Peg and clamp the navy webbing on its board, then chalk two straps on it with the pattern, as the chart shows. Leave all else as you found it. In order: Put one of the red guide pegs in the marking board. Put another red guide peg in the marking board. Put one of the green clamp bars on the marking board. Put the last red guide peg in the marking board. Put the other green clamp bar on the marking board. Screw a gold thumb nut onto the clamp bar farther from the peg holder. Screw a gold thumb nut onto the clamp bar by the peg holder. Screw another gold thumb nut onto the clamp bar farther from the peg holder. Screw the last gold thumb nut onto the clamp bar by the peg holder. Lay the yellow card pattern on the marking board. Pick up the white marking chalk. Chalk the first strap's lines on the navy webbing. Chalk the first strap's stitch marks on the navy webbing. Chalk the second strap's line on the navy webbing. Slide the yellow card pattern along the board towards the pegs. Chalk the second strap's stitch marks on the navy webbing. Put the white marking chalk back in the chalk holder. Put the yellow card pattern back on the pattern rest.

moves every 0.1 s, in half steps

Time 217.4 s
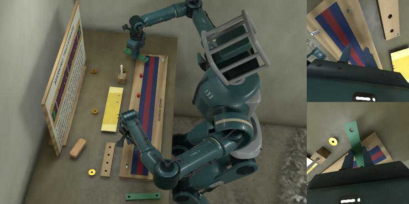C551 R498850609501600501547499588025e565787633 L497851464509600504430504571037e526784399

R598498518500440500500 L515496399508540485500e557506433
R590502517500446498500 L514498395508542485500e556508441
R573504513500454498500 L516500394508542485504e553512449
R550508509500468498500 L514498391510542484500e554512453
R527508504500482500500 L516498392509542482500e547510463
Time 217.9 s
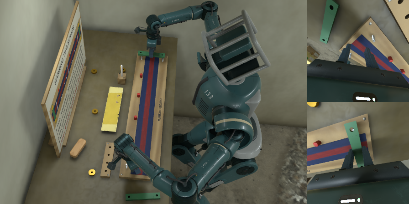C551 R516851612501600500509500600025e586794637 L501850437524597507461504592041e540787384

R510506502 L514500395507540483500e538508472
L515504397508540485500e535508477
L515512413506536487500e524510484
L514520433504528489500e517510489
L510522460503518493500e509506495
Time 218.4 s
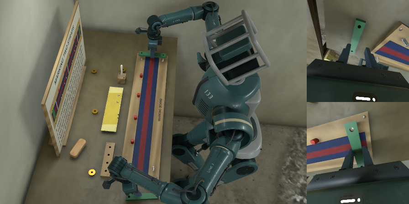C551 R517852612501600500508500600025e587795637 L505853415538593504490500600041e548789378

R500500500 L507520481501510496500
L503512493
hold
hold
hold
L502506502
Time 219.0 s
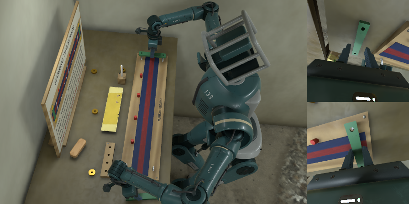C551 R517852612501600500508500600025e587795637 L505855414539592503493500600041e549790378

R500502500 L507516503
R500506500 L512530502
R500510500 L514536502
R500512500 L512534500
R500514500 L508522499
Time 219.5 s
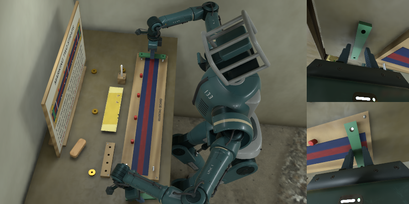C551 R517854612501600500508500600025e587795637 L508863414539592503493500600041e550792377

R500516502 L506512499
R500520502
R500520500
R502520500
R500516500
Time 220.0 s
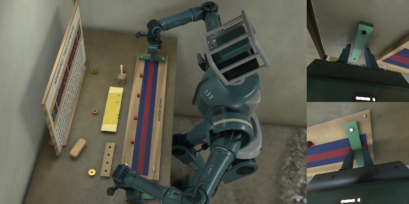C551 R517859613501600500508500600025e587795637 L509864414539592503493500600041e550792377

R500512500
hold
hold
hold
L500500500498500500460
hold
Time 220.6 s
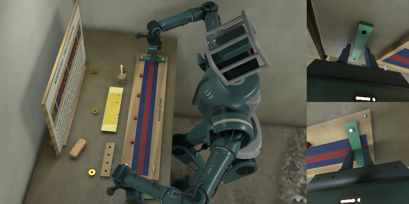C551 R517860612501600500508500600025e587795637 L509864414539592502493500600038e550792377

hold
hold
hold
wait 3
R500500500500500500517 L500488502
L500472502
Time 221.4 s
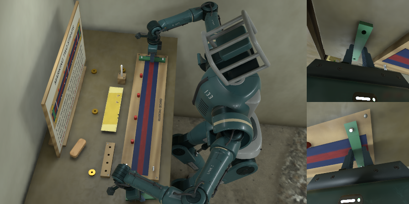C551 R517860613501600500508500600025e587795637 L509863414539592502493501600025e550792377

L499444504502502502500
L497420509502504500500
L496404515500506500500
R500500500 L497398521500508498500e491464507
R500490500 L495406535500508500500
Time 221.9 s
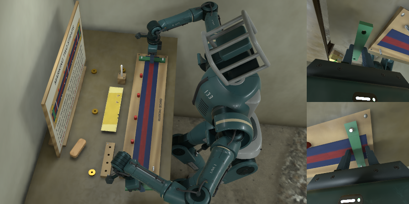C551 R517860612501600500508500600042e587795637 L508843417538592501497500600025e550787377

R498480498500502500500 L492422554500508500500
R485468492500512500500 L491452574500506498500
R467462485500522500503 L489482587500506498500
R443466474500534500500 L487520589500508500500
R428478464500542500500 L490550578500508500500e449506540
